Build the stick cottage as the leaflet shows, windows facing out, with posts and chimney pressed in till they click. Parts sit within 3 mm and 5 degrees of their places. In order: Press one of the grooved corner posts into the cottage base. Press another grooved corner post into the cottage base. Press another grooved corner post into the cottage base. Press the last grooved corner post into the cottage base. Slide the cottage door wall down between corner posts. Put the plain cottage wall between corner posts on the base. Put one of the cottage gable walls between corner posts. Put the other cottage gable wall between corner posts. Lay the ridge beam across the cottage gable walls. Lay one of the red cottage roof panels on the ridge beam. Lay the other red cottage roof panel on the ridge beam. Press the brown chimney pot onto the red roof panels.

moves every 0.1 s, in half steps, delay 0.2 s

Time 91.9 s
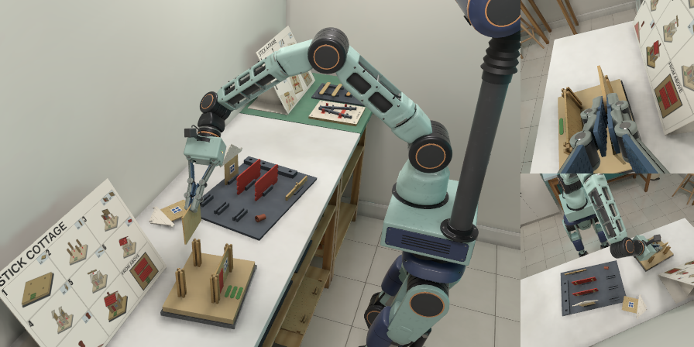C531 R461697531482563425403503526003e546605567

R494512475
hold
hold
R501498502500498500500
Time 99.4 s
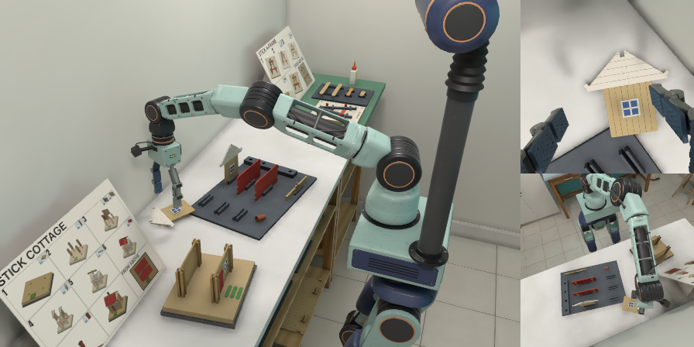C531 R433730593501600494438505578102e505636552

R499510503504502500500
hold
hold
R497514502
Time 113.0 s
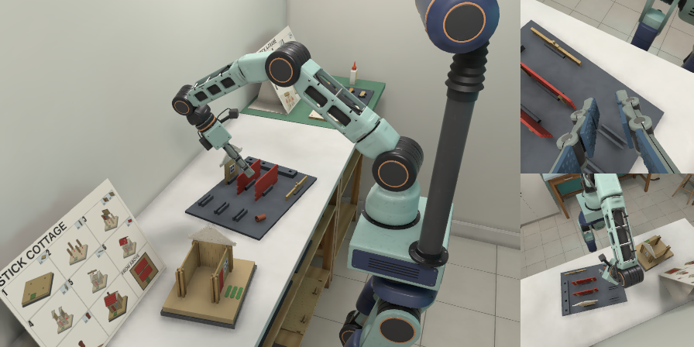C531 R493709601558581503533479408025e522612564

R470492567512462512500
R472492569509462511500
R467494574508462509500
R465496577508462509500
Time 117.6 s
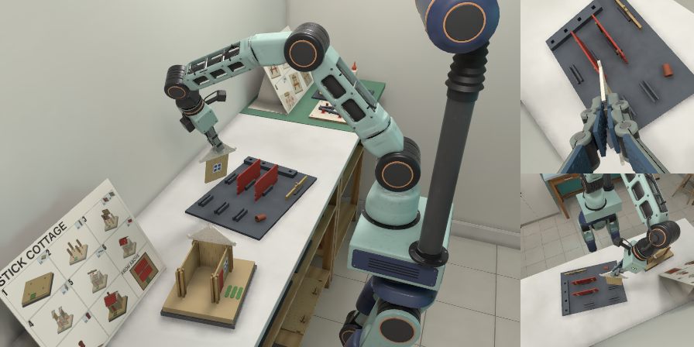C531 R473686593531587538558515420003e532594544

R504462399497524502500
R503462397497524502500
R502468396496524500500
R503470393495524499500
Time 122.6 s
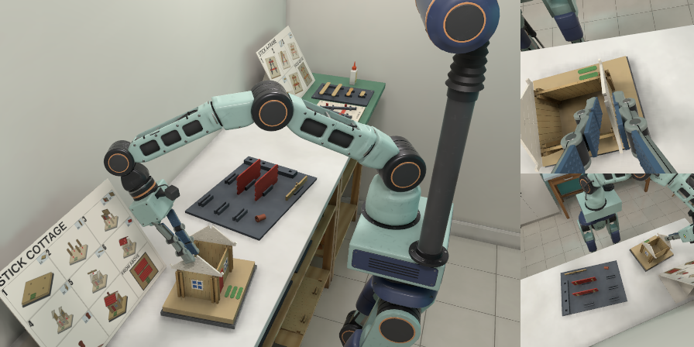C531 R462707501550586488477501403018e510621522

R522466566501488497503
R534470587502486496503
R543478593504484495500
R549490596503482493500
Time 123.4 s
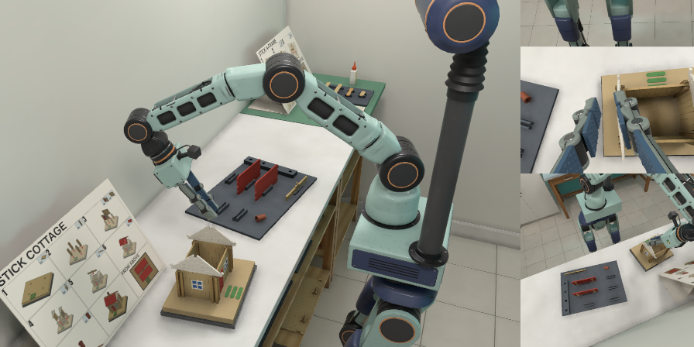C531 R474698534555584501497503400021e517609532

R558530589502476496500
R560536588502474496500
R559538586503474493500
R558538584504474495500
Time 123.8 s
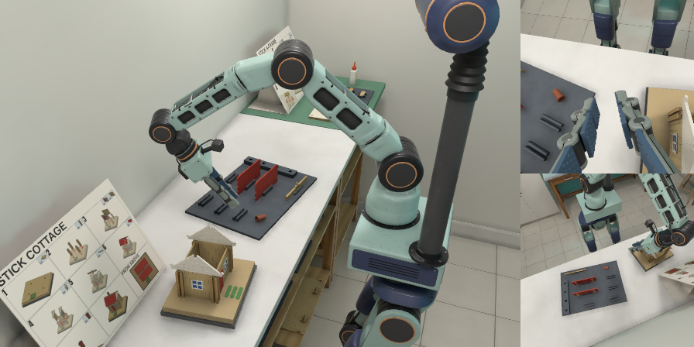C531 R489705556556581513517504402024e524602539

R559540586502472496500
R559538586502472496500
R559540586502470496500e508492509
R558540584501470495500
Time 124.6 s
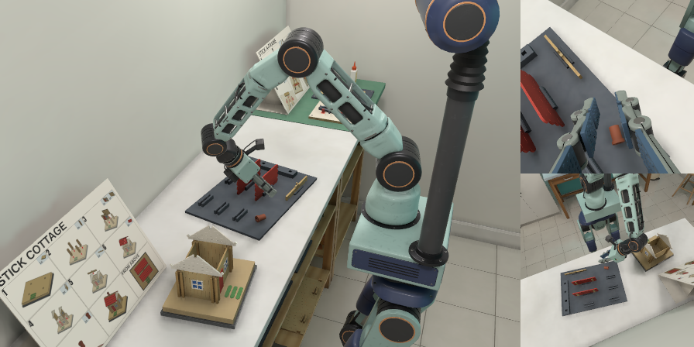C531 R512721592552577537554504416024e527598545

R556532588502464496500
R554534589502464496500
R547534581502466496500
R536534563503472498500
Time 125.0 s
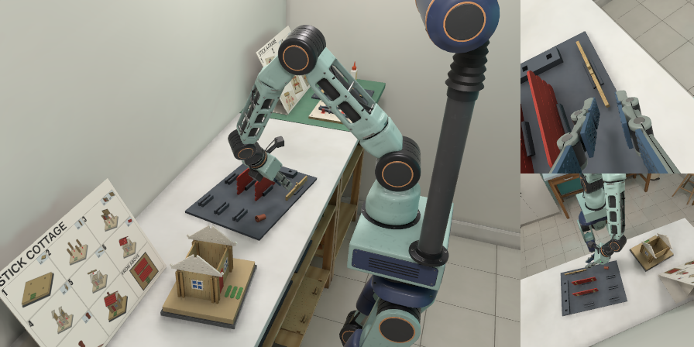C531 R525728611543575550574502433024e528598549

R525530541502480499500
R511518519502490499500
R501506506
hold
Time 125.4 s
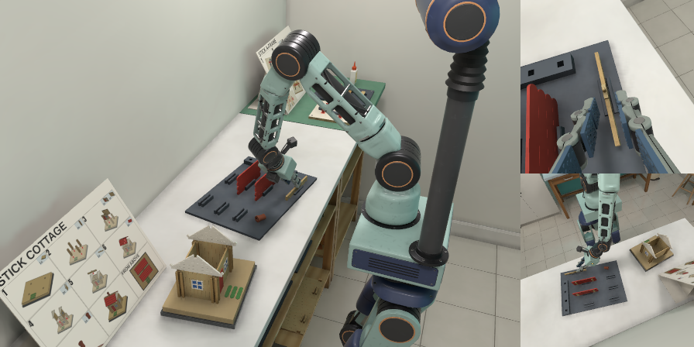C531 R532735623535574557585501447024e525602552

hold
R503510510
R509522518499500498500
R511526522
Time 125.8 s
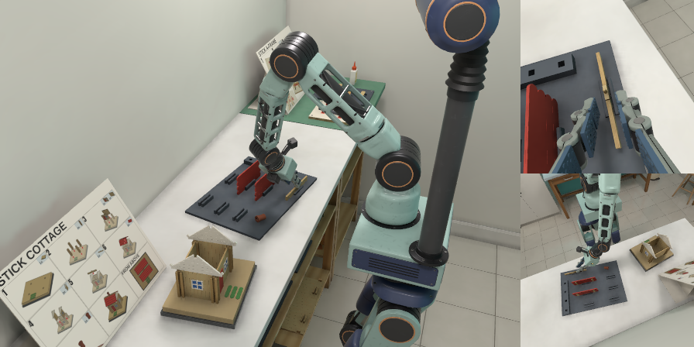C531 R532736624534574558585501448024e524603551

R511524519
R510522517
R508520514
R505512509
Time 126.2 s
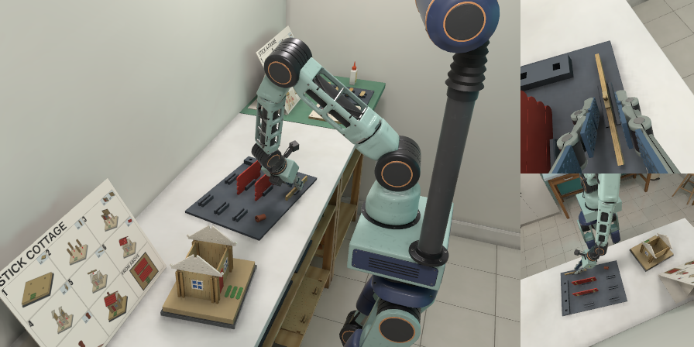C531 R534741628535574558585500448024e521608554

hold
hold
R500500500500498500476
hold
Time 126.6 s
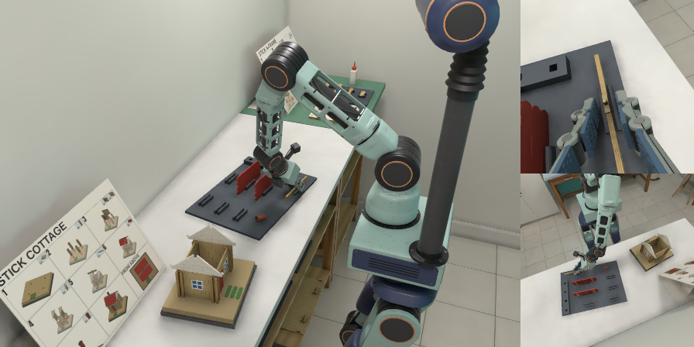C531 R535743630535574558585500448024e519611556

hold
hold
R500502500
hold
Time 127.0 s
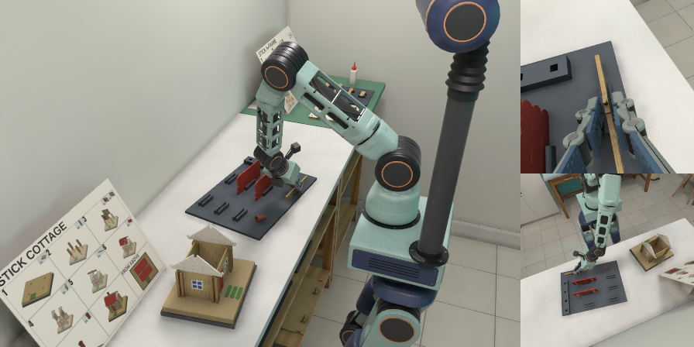C531 R535743630535574558586500449006e519611555

hold
R498490497
R492478486
R478474467500496500500
R462476446500492500500
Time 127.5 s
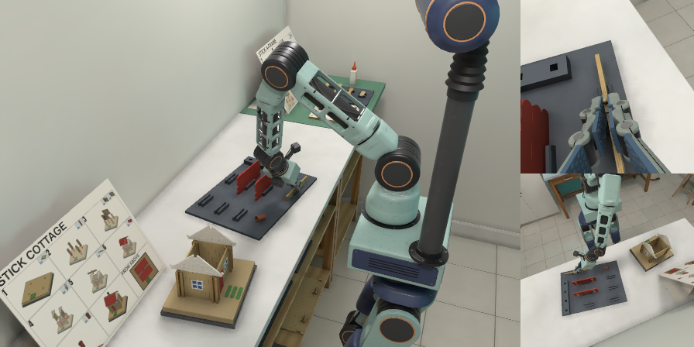C531 R535741629535574558586500448005e521608554

R452474429500492500500
R446470416500492500500
R444468412499490498500
R443468410499490498500
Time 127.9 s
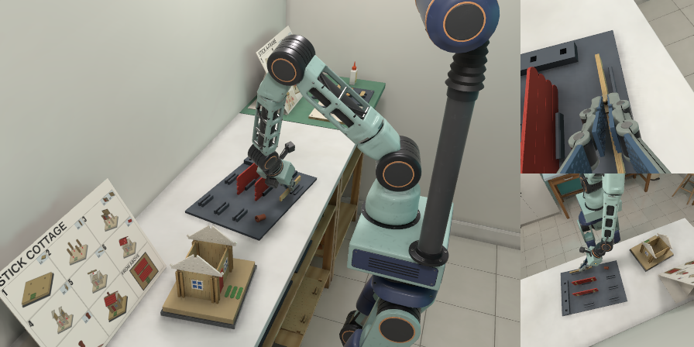C531 R528737618532574560588501453005e523604548

R447466413499492498500
R447464413499492498500
R448462415500492500500
R447460413500492500500
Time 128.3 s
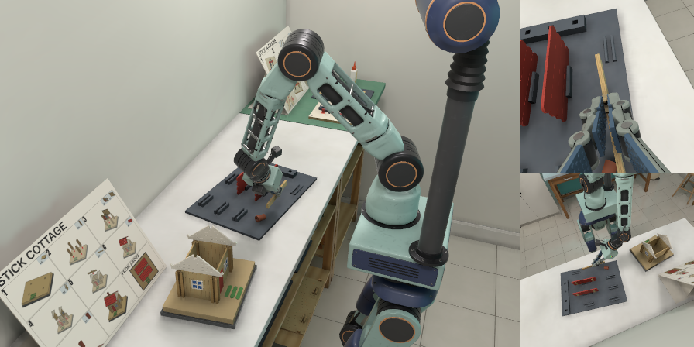C531 R516729599527574562591500459005e528597538

R450460413499492498500
R454458416499494498500
R453454414500494500500
R453450414500494500500
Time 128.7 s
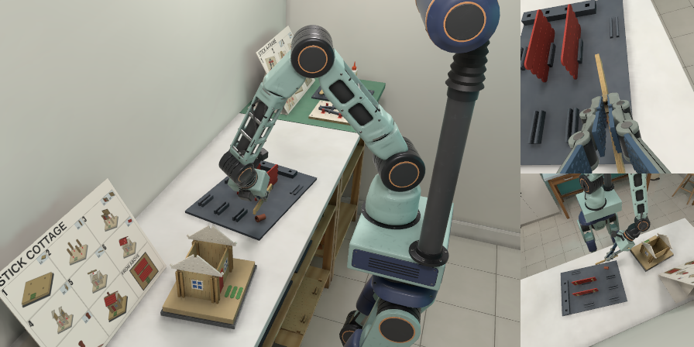C531 R505721580524574563594500465005e533593530

R456450417500494500500
R458448415500494500500
R458448415500496500500
R457452414500496500500
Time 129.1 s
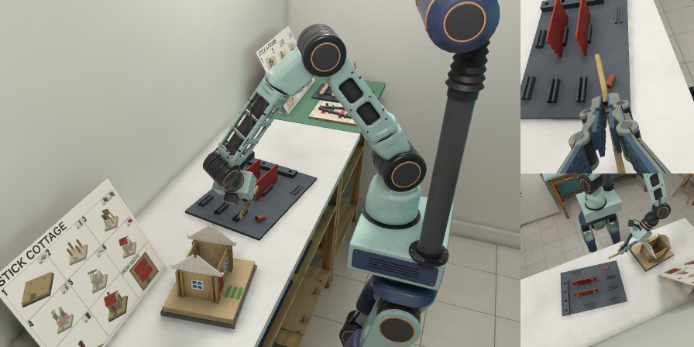C531 R496710561521574564595500470005e537590525

R456458412500496500500
R452464410500496500500
R451478411
R445490409502496499500
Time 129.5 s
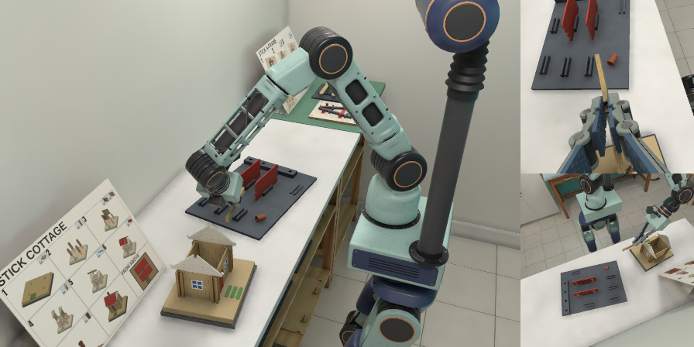C531 R487699542518574564596500473005e538590519

R444502412
R447512420
R455518438
R469520460498498501500
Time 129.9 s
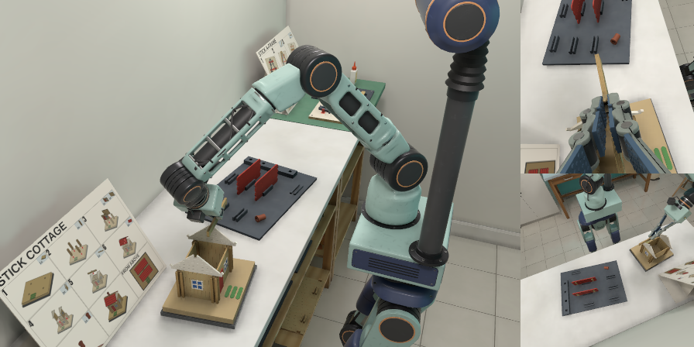C531 R474697519517574565597499475005e528601508

R484512482
R495504496
hold
hold
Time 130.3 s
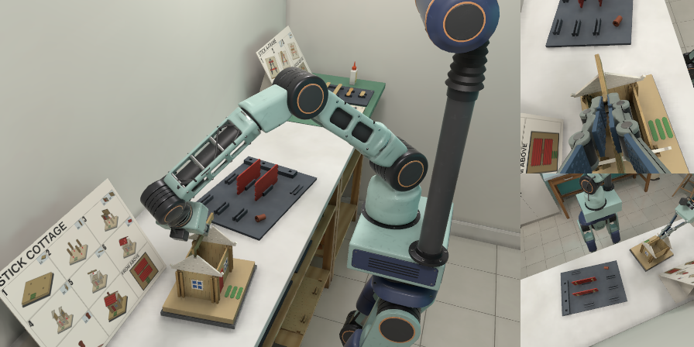C531 R469700512517574565597499476005e524606505

R500510500
R500518500
R499518503
R499514503
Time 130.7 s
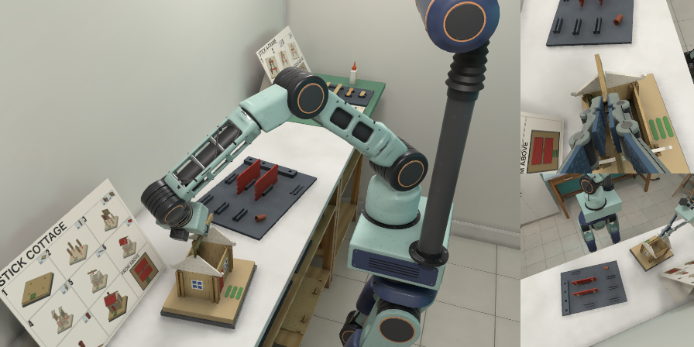C531 R469700512516574565597499476005e524606505

R500514500
R500514500
R500514500
R500514500
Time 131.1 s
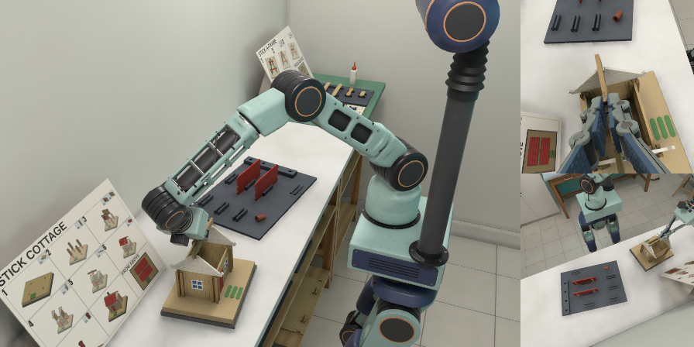C531 R469704512517574565597499476005e523608505

hold
R500502500
R500502500
hold
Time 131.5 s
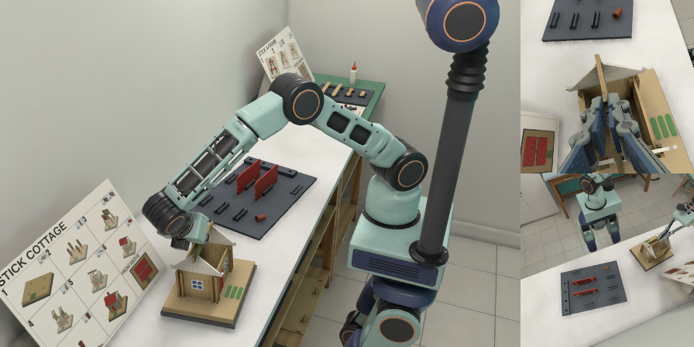C531 R469706512517574565597499476005e522609505

R500502500500500500514
hold
hold
hold
hold
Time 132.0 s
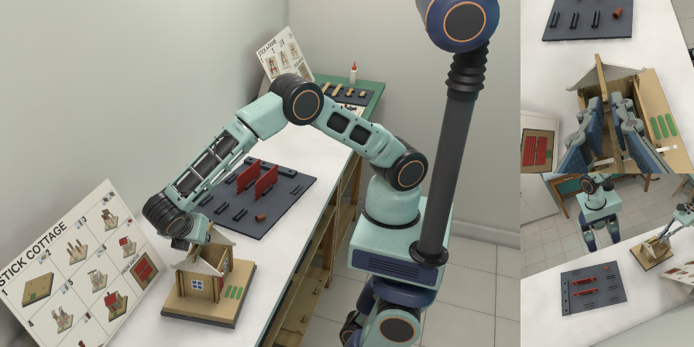C531 R469707512517574565597499476018e522609504

hold
R496482486
R492466472
R493464476
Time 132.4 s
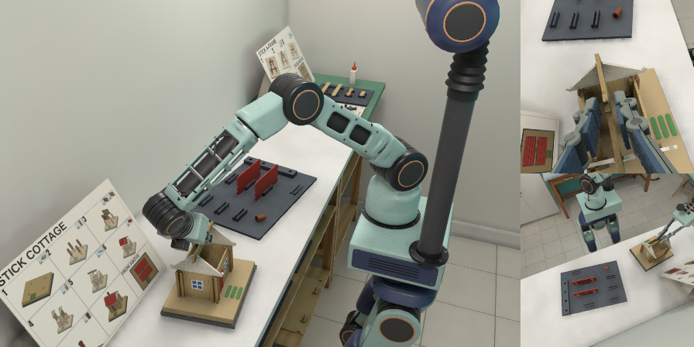C531 R469706512517574565597499476020e522609505

R495468496502502499500
R496466528503504498500
R496462559504506500500
R501464586504510500500
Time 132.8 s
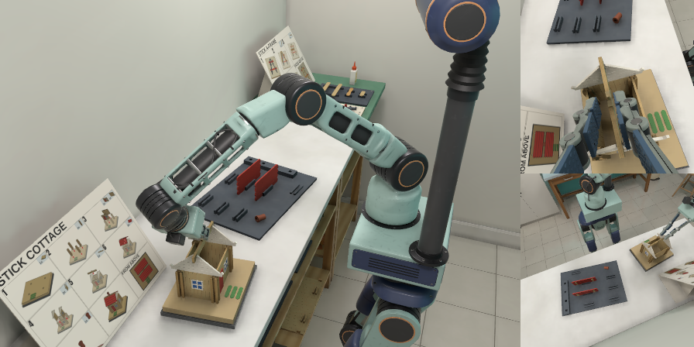C531 R468699509517573566597499476020e523608503

R504472603503510498500
R507488608505510497500
R510504609506510499500
R511522603505508497500
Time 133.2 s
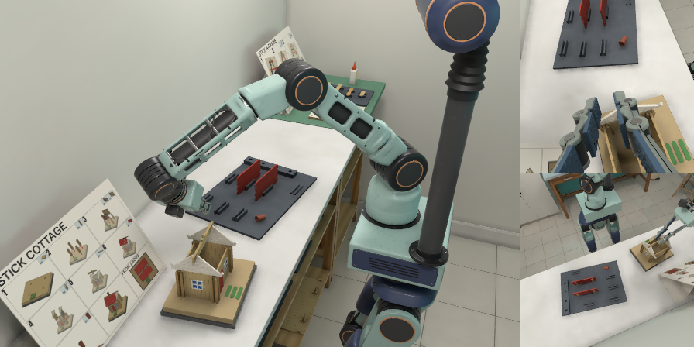C531 R467692528522571566595499469020e525604511

R514534604503508498500
R516544600504508500500
R517550593504508500500
R516554591503508498500
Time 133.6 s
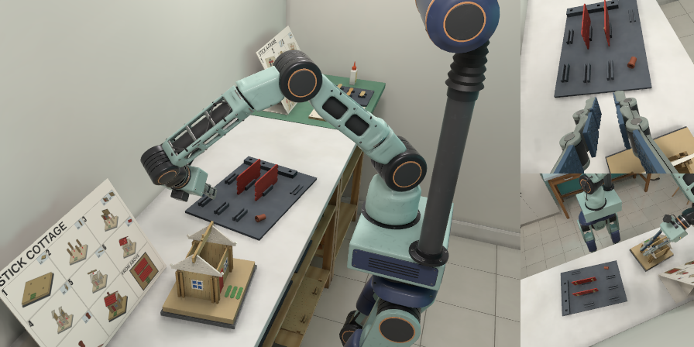C531 R470697551528569567593499463020e524602519

R515556589503506498500
R517556593504506500500
R516556591503506501500
R515552594503506501500
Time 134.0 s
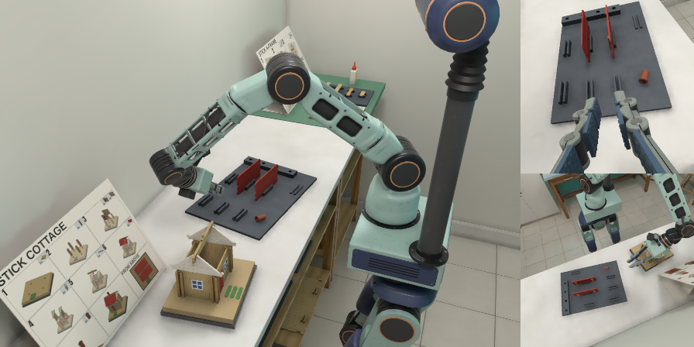C531 R473709571533566567590499457020e519606526

R516548596502506499500
R516542600502506499500
R517540597503506501500
R518540595503506501500
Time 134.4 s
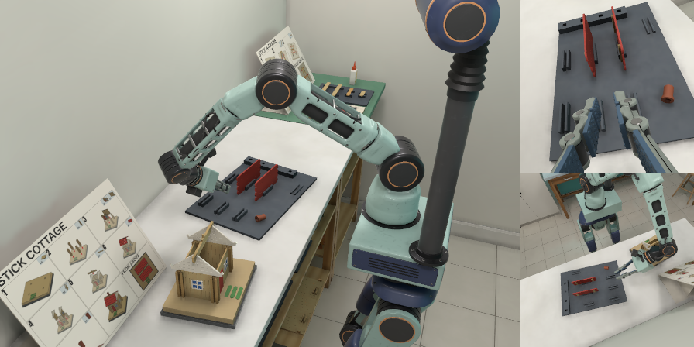C531 R476720592537565567588499452020e514613534

R520540586501504502500
R518538569501502502500
R516532542501502502500
R509518518
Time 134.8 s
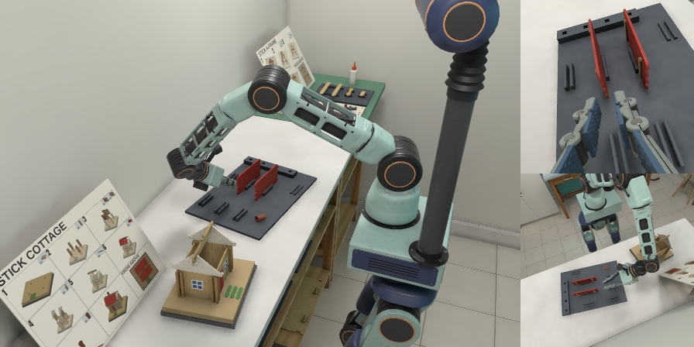C531 R480729612540564566586499448020e510620544

hold
hold
hold
R507512512
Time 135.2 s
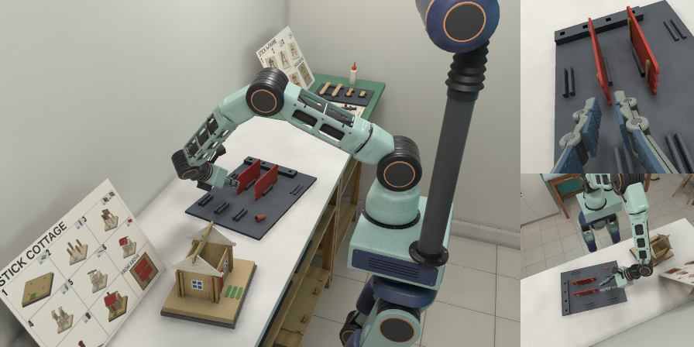C531 R481732615540564566585500448020e509623547

R515524524499500498500
R518528529
R513524522
R507514512
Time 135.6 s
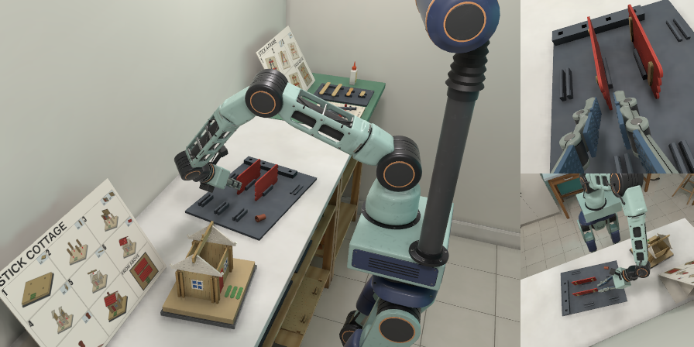C531 R483736619541564565585499448020e509625549

hold
hold
R500500500500500500480
hold
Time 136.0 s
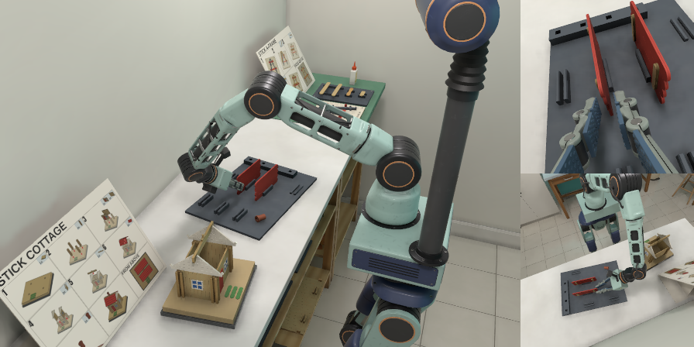C531 R485738621541564565585499448020e508627550

hold
hold
hold
hold
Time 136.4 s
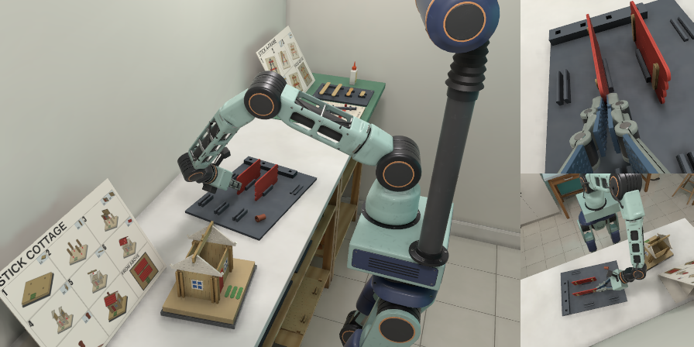C531 R485738621541564565585499448003e508627550

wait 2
R500480500
R502458499498504501500
R502438499494512506500
R502426499489522509500
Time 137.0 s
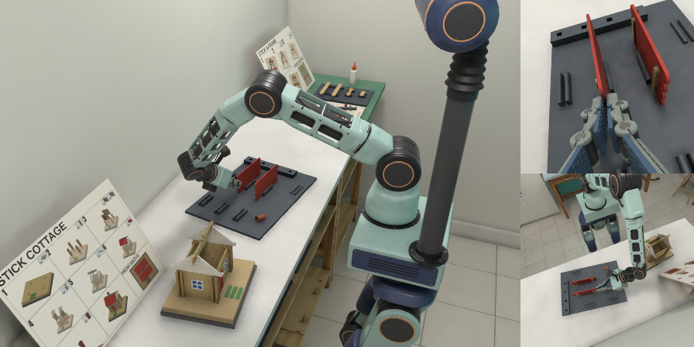C531 R485734621541564565585499447003e510623550

R501414497485528509500
R505408492483532510500
R507406489483532510500
R508404483480532510500
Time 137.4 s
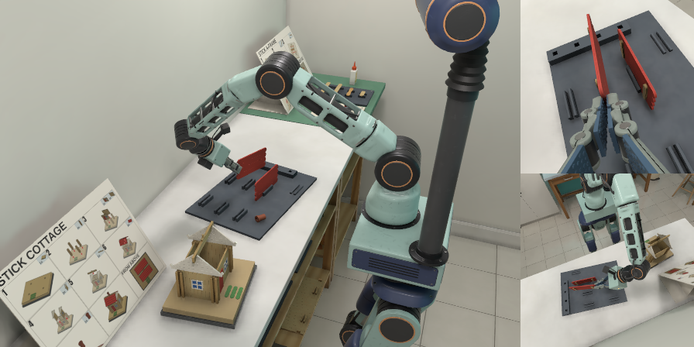C531 R485719620546572552576499434003e515616554

R511406475480532510500
R512412469482532509500
R515416463481532507500
R518418456481532507500
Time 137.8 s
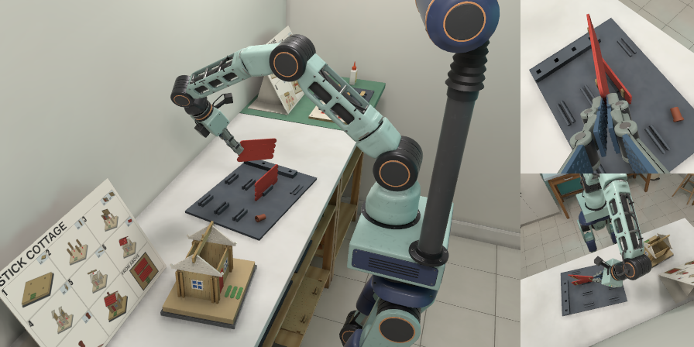C531 R487699616549582530558494419003e524607559

R521424450481532507500
R523428442480532505500
R523436437480532505500
R522440433480534505500
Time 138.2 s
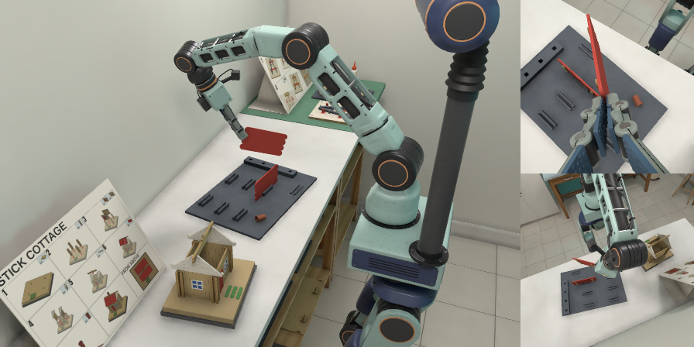C531 R491681606548588506539485409003e531600561

R524444427479532504500
R524450424479532504500
R522456421479532504500
R523460418479534504500
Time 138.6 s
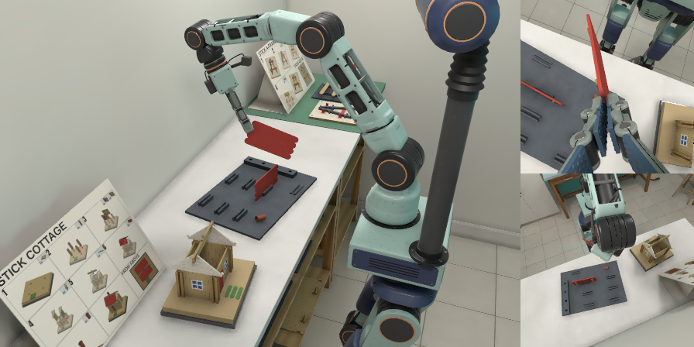C531 R496668591543589482517473405003e539593559

R521466415479534504500
R518470414479534504500
R515474413480534502500
R513480413480532502500
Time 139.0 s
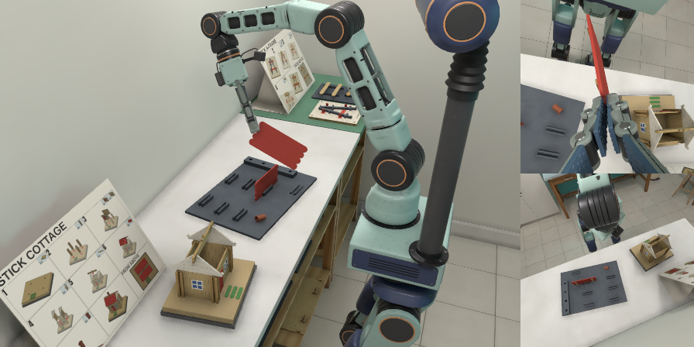C531 R501659571531585457493457410003e552584554

R509486410480532502500
R503492409480534502500
R493500411480534502500
R483508414480534502500
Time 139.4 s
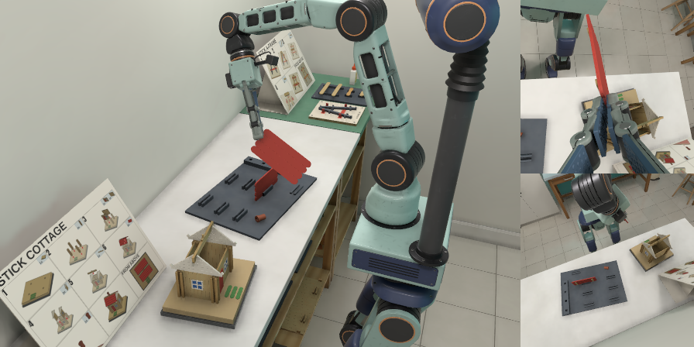C531 R503655552517578440473445421003e563578548

R469522423480534502500
R458534434482534501500
R446546453482534501500
R439554469482536501500
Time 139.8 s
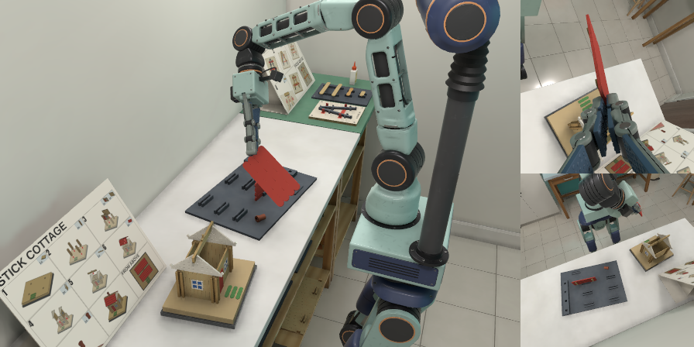C531 R499658537502570429458436436003e568577544

R438560486482536501500
R441562499485536502500
R444566508485536502500
R449570512485536502500
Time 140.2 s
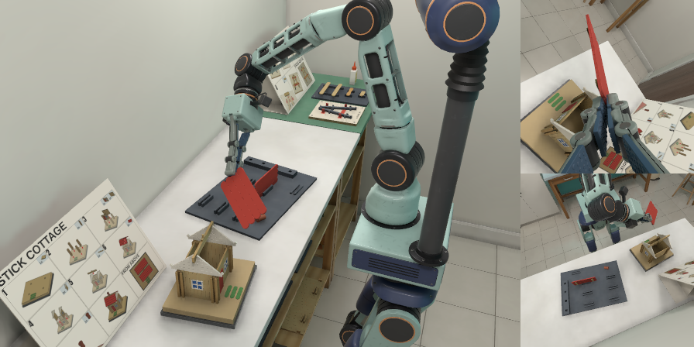C531 R486669531482560422445428457003e563578547

R453572515485536502500
R457574514486536499500
R464576515487536498500
R471580513488536500500
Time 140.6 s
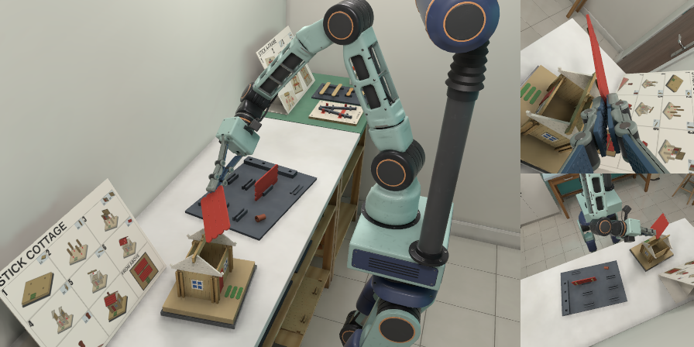C531 R474685533459550424437424484003e552584555

R479580512488536500500
R486578511488534500500
R492564507490528499500
R498546501495520499500
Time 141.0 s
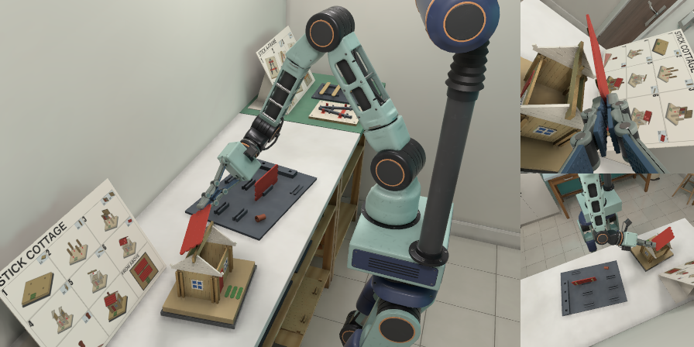C531 R469700536442543431436423506003e545590561

R502524499
hold
hold
hold
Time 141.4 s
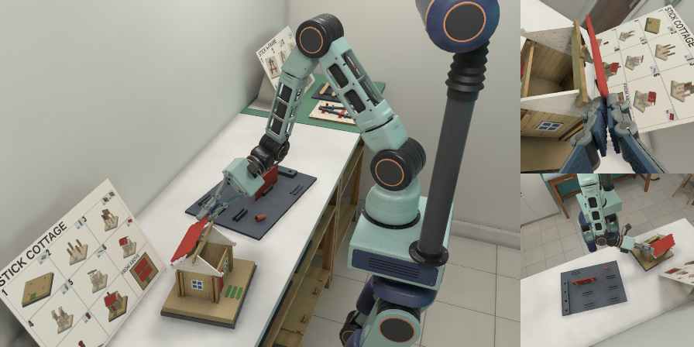C531 R468708536434541437437424516003e540596566

R501510502497502499500
R499518503
R499518503
R500514500
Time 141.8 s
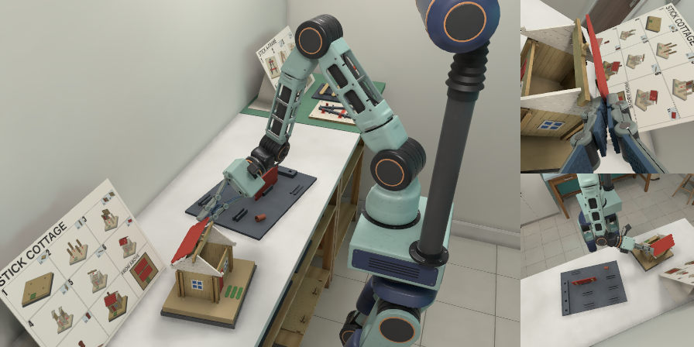C531 R469709536434541437437424517003e539596567

R500512500
R500512500
R500510500
hold
